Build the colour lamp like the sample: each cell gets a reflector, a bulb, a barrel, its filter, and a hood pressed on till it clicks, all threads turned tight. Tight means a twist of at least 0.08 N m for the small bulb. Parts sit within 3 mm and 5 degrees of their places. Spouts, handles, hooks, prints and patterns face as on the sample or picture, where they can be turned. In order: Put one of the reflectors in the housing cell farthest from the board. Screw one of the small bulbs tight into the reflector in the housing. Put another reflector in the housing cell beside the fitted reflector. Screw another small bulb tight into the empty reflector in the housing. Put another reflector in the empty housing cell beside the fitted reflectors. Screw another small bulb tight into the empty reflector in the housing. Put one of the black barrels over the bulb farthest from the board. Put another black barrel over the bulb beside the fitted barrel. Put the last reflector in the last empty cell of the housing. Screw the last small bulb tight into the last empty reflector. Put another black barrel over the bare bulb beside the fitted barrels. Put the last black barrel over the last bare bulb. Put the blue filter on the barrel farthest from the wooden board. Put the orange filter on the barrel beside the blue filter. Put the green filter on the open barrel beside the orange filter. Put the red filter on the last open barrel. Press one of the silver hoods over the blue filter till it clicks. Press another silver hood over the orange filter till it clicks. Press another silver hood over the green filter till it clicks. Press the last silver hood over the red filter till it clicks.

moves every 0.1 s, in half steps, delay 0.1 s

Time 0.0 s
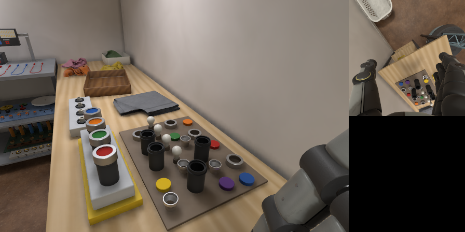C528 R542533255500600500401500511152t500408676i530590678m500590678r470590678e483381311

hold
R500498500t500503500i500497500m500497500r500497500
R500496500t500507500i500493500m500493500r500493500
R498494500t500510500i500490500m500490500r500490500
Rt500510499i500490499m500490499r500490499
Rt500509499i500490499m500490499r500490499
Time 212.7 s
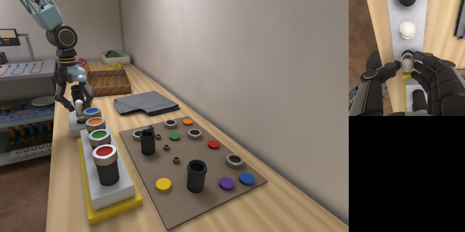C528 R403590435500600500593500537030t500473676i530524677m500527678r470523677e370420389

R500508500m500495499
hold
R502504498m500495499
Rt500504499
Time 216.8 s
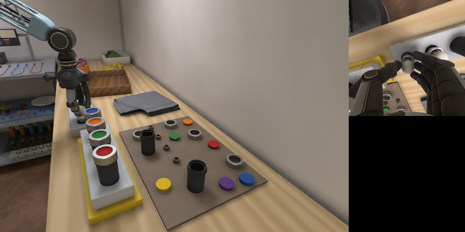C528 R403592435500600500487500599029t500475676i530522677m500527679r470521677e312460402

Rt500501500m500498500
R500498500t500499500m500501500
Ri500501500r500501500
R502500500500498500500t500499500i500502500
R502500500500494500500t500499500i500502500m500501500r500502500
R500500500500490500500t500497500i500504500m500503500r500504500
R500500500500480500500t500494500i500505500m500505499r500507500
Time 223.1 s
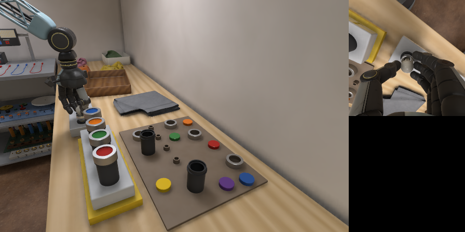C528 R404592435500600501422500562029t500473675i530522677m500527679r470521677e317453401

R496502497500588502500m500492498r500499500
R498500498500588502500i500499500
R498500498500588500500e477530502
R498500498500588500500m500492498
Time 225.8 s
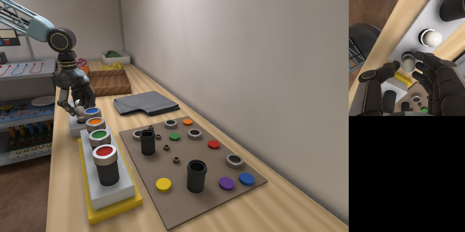C528 R403593435500600500543500590040t500469675i530527677m500533679r470528677e308465403

R500498498500412500500
R500500500500412500500i500501500m500499500r500501500
R500500500500412500500m500499500
R502498500500412500500
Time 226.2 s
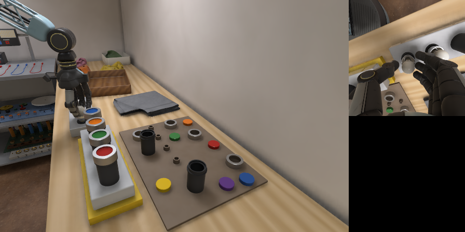C528 R403593435500600500485500599040t500468675i530530678m500532678r470530678e312460402

R500500500500412500500e519478497
R500500500500412500500
R502500500500412500500
R502498500500412500500
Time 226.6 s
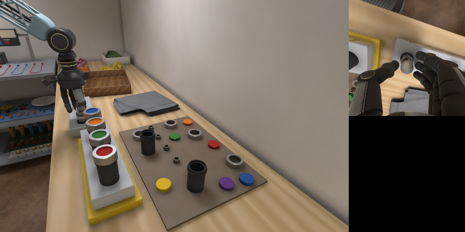C528 R403593435500600500430500571040t500468675i530530678m500531678r470530678e316455402

R500498500498410500500
R498500500500410500500
R500500500500410500500
R502500500500410500500e523476496
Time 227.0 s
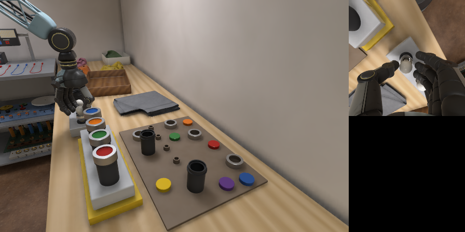C528 R403593435500600500401500515040t500468675i530530678m500531678r470530678e322449401

R502498500500410498500
R498500500500408500500
R500498500500408500500
R500500500500408500500
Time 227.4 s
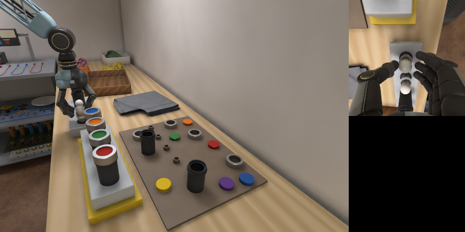C528 R403593435500600500412500452040t500467675i530530678m500531678r470530678e328443400

R498500500500408500500
R500498500500408500500
R500498500500406500500
R500500500500404500500t500501501
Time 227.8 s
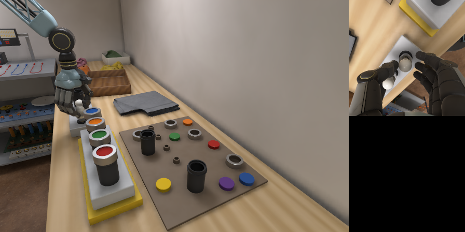C528 R403593435500600500460500408041t500467676i530530678m500531678r470530678e336437398

R500500500500402500500
R502498500500400500500
R500498498500400500500
R500500500500400500500
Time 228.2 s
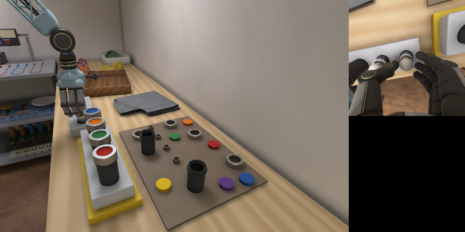C528 R403593435500600500529500404040t500468676i530530678m500531678r470530678e346431396

R500500500500398500500t500500499
R502498500500398500500
R500498500500426500500
R500500500500466500500
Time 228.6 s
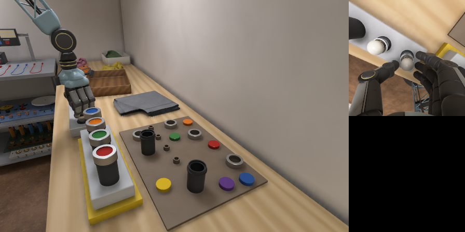C528 R403593435500600500585500448040t500468676i530530678m500531678r470530678e357426394

hold
hold
Rm500499500r500499500
R500500500500504500500t500503500i500496500m500496500r500496500
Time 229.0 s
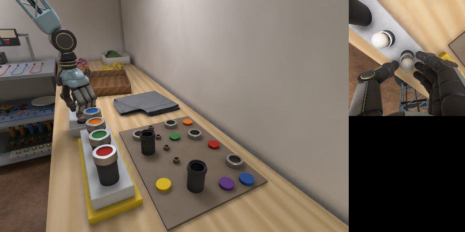C528 R403593435500600500592500462040t500468676i530530678m500531678r470530678e359425393

R498500500500506500500t500504500i500495500m500495500r500495500
R498498500500510500500m500495500r500495500
R500498500500520500500t500504500i500496500m500499500r500496500
R500500500500536500500t500501500i500500499r500500499
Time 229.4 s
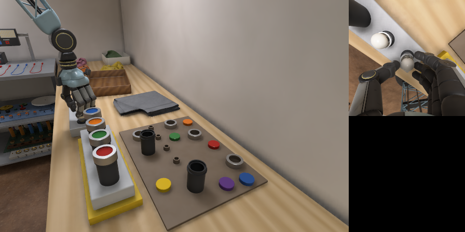C528 R403593435500600500591500458033t500471675i530526678m500528678r470526678e358425393

R500502500500564500500t500503499i500499499m500498499r500499499
R500502500500588500500t500505498i500498499m500496498r500498499
R500500502500600500500t500506498m500496499
R502500500500600500500i500497500m500496500r500497500
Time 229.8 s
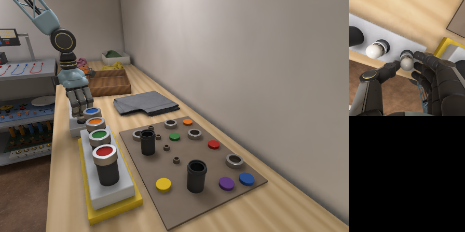C528 R403593435500600500566500424030t500472675i530524677m500526678r470524677e352428395

R502500498500600500500t500506499m500496500
R502500498500600500500
R503500496500600500500
R503500496500596500500t500507498
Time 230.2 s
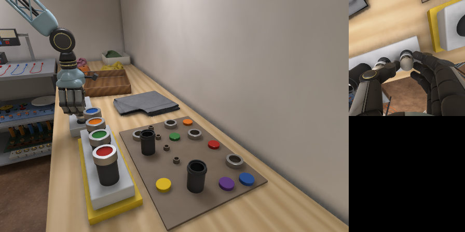C528 R403593436500600500500500400029t500472675i530522677m500525678r470521677e341434397

R503502494500594500500
R503502494500594500500m500498499
R503502492498592500500
R501502492498592500500
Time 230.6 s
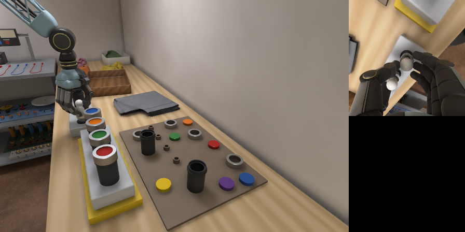C528 R403593436500600501436500423030t500472676i530522677m500525678r470521677e332440399

R499502492500592500500
R497500493500590500500
R497502493500590502500
R497502495500590502500
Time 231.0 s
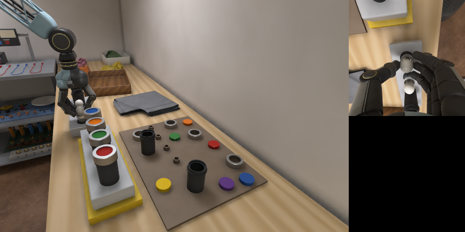C528 R404593435500600500403500478030t500472676i530522677m500526678r470521677e325446400

R497502495500590500500e467534504
R496500497500588500500t500508498i500499500m500496499r500499500
R496500497498588502500m500495499
R496502497500588502500
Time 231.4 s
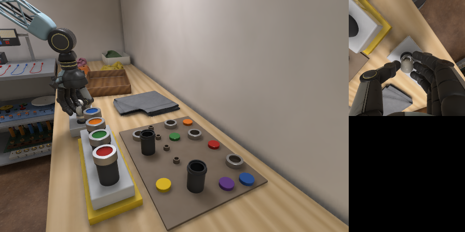C528 R404593435501600501409500540030t500473675i530521677m500526678r470521677e318453401

R498502498500586500500i500499500r500499500
R496500497500586500500m500494499
R498500498500588500500m500493499
R500500498500588502500i500499500r500499500e479530504
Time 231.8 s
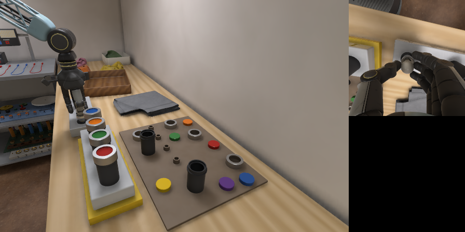C528 R403593435500600500449500586029t500474675i530520677m500527678r470520677e314458402

R500502498500588500500m500492498
R500502498500588500500t500504499m500492498
R500500498500588500500t500503499m500493498
R500500498500588500500t500502500i500501500r500501500
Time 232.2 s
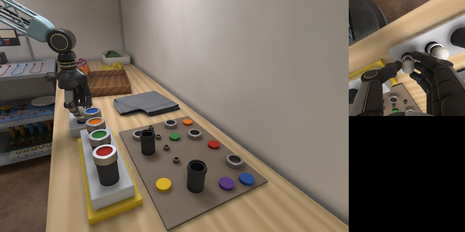C528 R403593435500600500510500599029t500476675i530520677m500528679r470519677e310463402

R502500498500568500500t500501500
R503500496500534500500t500500501m500493498
R503500496500510500500i500501500r500501500
Ri500501501r500501501
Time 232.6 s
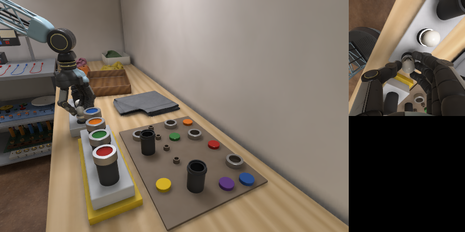C528 R403593436500600500554500584030t500475675i530520677m500529679r470520677e308466403

R501500496t500500499r500502501
R500500500500500500500i500501501m500494499
hold
hold
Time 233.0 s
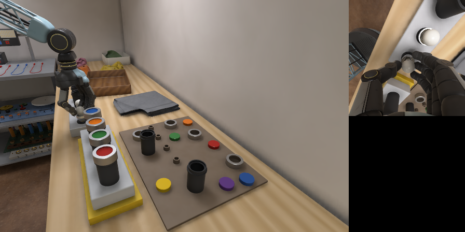C528 R403593436500600500555500584030t500474676i530522678m500529679r470521678e308467403

hold
R500500500
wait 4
R501500496t500501500m500497499
R501500496500498500500t500499500m500499500
R501500496i500501500m500501500
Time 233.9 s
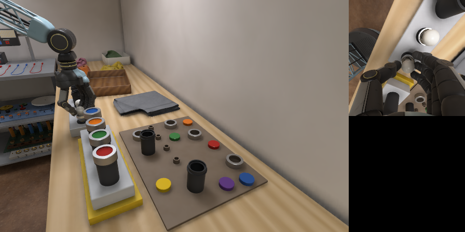C528 R403593436500600500554500584031t500474675i530522678m500528679r470522678e308467403

R500500498500496502500r500501500
R500500498500494502500t500498500i500502500m500501500r500502500
R500500500500492500500t500498500i500502500r500503500
R500500500500480500500t500495500i500506500m500504499r500506500
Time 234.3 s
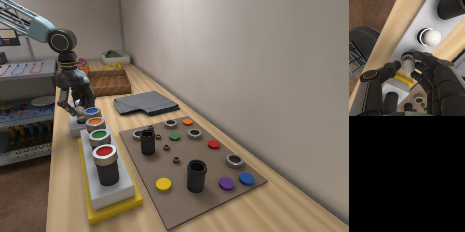C528 R403593435500600500552500586034t500472675i530523678m500530679r470523678e309466403

R500500500500466500500i500507500r500507500
R502498500500442500500m500502499
R500498500500424500500m500499499
R500498500500414500500m500497500
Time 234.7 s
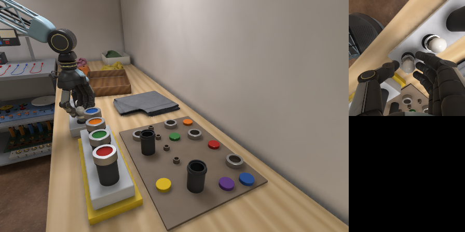C528 R403593435500600500523500597041t500468675i530530678m500533678r470530678e310464403

R502500500500414500500e513482498
R502500500500412498500
R500500500500412498500m500499500
R500500500500412500500
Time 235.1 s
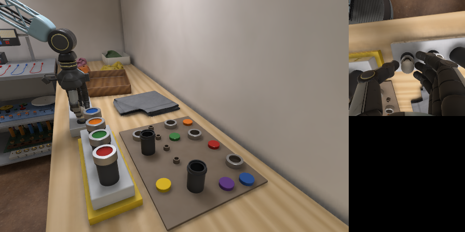C528 R403593435500600500461500592039t500468675i530530678m500531678r470530678e313460402

R500500500500414500500
R500500500500414500500
R500498500500412500500
R502498500500412500500
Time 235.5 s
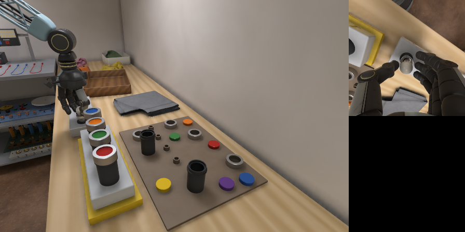C528 R403593435500600500415500552039t500468675i530530678m500531678r470530678e318454401

R500500500500410500500e521480498
R500500498500410498500
R498500500500410498500
R500498500500410500500
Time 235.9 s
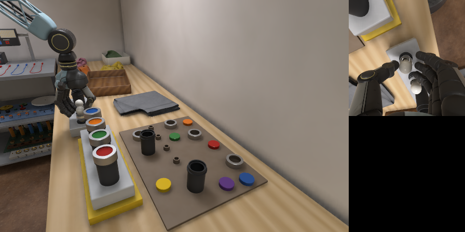C528 R403593435500600500400500491040t500467675i530530678m500531678r470530678e322449401

R500498500498408500500
R500498502500408500500t500500501
R500500500500408500500
R500500500500408500500
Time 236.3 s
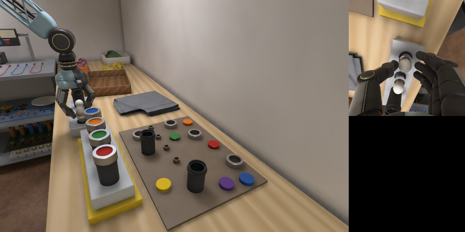C528 R403593435500600500427500432041t500466676i530530678m500531678r470530678e329442399

R500500500500408500500t500501500
R500498500500406500500
R502498498500406500500
R500500500500404500500
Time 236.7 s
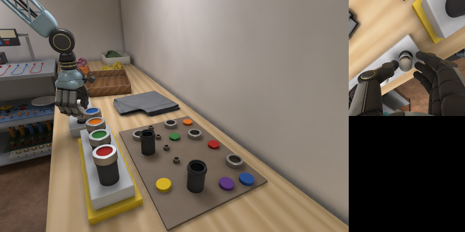C528 R403593435500600500485500401040t500467676i530530678m500531678r470530678e338436398

R498500500500404500500
R500500500500402500500
R502498500500400500500
R500498500500398500500
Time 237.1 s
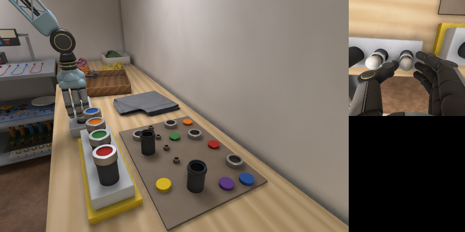C528 R403593435500600500552500415040t500467676i530530678m500531678r470530678e348430396

R500498500500396500500
R500500500500394500500
R500500500500422500500
R500500500
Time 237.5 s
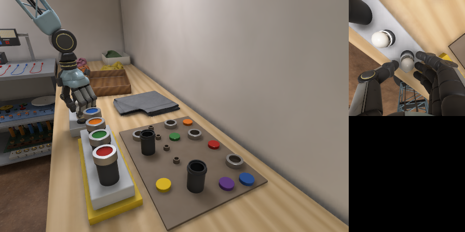C528 R403593435500600500596500472040t500467676i530530678m500531678r470530678e359425393

R498500500500494500500
R500500500
Rt500502500i500499500m500499500r500499500
R500500500t500505500i500496500m500495500r500496500
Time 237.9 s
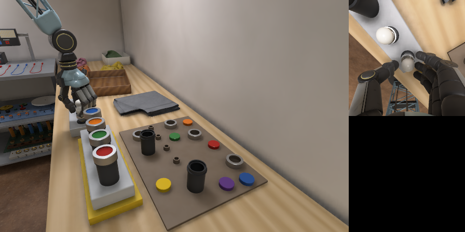C528 R403593435500600500598500479040t500467676i530530678m500531678r470530678e361425393

R496500501500502500500t500508500i500492500m500492500r500492500
R496500501500504500500t500511500i500490500m500489500r500490500
R496498499500508500500t500506500i500495500m500499499r500494500
R498500500500518500500i500495500r500495500
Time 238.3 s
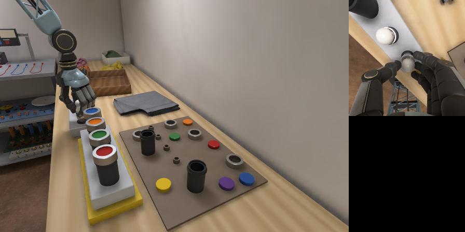C528 R403593435500600500597500477029t500475677i530522678m500528680r470522678e361425393

R498500500500530500500t500503499i500499500m500494498r500499500
R500500502500554500500t500510496i500496498m500488497r500497498
R502500502500582500500t500517493i500493497m500485496r500494497
R502500502500600500500t500520492i500492497m500484496r500492497
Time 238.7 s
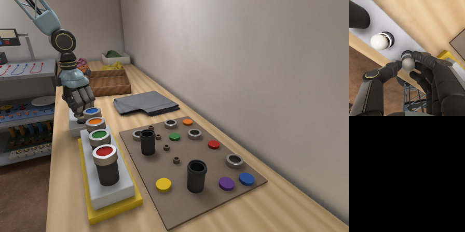C528 R403593435500600500587500450028t500477676i530519677m500528679r470518677e357426394

R502500500500604500500
R504500499502604500500
R505498497500602500500r500499500
R505498495500600500500
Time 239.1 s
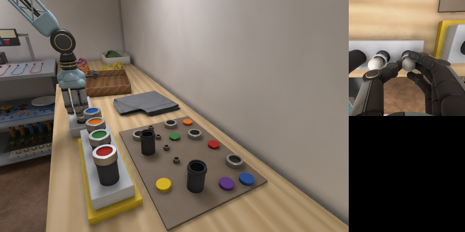C528 R403594437500600500530500405026t500478676i530512675m500528679r470512675e346431396

R505500493500598500500
R504500491500596500500
R504500491500596500500
R502500488500596500500
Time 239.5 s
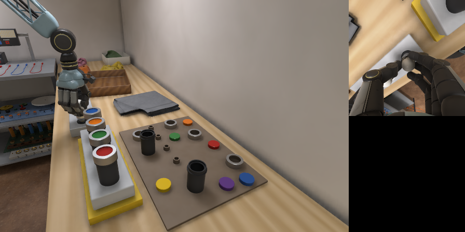C528 R403594437500600500462500407026t500477676i530512675m500527679r470512675e337438399

R502500488500594500500
R501500486498592500500
R501500486498592502500
R499500486500592502500
